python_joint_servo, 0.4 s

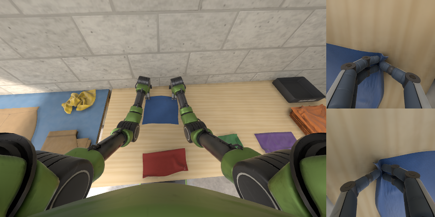R joints -13 31 69 -9 -65 -165, 692 -93 14, -7 0 -100, -100 1 7, 4, tips 0 -10 142, 12 11 144, -12 11 144. L joints -9 31 69 -8 -66 -167, 696 132 13, -8 0 -100, 100 5 -8, 0, tips 0 7 140, 12 -10 143, -12 -10 143. Torso joints 580. Base. Head 0 58. Camera 104 0 771, 53 0 -85, 0 -100 0
right.servo_j([-0.230, 0.540, 1.208, -0.162, -1.133, -2.877])
right.gripper.move(0.004)
right.move_thumb(0.000, -0.010, 0.142)
right.move_index(0.012, 0.011, 0.144)
right.move_middle(-0.012, 0.011, 0.144)
left.servo_j([-0.163, 0.539, 1.210, -0.138, -1.145, -2.911])
left.gripper.move(0.000)
left.move_thumb(0.000, 0.007, 0.140)
left.move_index(0.012, -0.010, 0.143)
left.move_middle(-0.012, -0.010, 0.143)
torso.move(0.580)
base.move(0.000, 0.000, 0.000)
head.move(0.000, 1.011)

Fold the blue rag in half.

right.servo_j([-0.227, 0.546, 1.196, -0.154, -1.148, -2.882])
right.gripper.move(0.014)
right.move_thumb(0.000, -0.016, 0.145)
right.move_index(0.012, 0.015, 0.146)
right.move_middle(-0.012, 0.016, 0.146)
left.servo_j([-0.162, 0.550, 1.193, -0.133, -1.160, -2.913])
left.gripper.move(0.006)
left.move_thumb(0.000, 0.011, 0.143)
left.move_index(0.012, -0.012, 0.145)
left.move_middle(-0.012, -0.012, 0.145)
